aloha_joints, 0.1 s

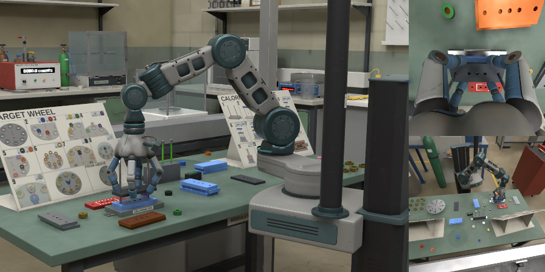R joints 28 -75 28 94 0 58 16, 493 226 922, 0 0 -100, 86 52 0, 70, tips 0 -41 156, 40 0 157, 0 48 157, -47 0 157. Torso joints 582. Base. Camera -549 1473 1342, 54 -83 -16, -84 -55 1
[0.485, -1.301, 0.495, 1.641, 0.001, 1.008, 0.271, 0.44, 0.000, -0.041, 0.156, 0.040, 0.000, 0.157, 0.000, 0.048, 0.157, -0.047, 0.000, 0.157, 0.582, 0.000, 0.000, 0.000]

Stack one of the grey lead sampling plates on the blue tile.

[0.489, -1.304, 0.509, 1.654, 0.001, 0.978, 0.271, 0.34, 0.000, -0.021, 0.149, 0.008, 0.002, 0.143, -0.001, 0.013, 0.144, -0.011, 0.002, 0.143, 0.582, 0.000, 0.000, 0.000]
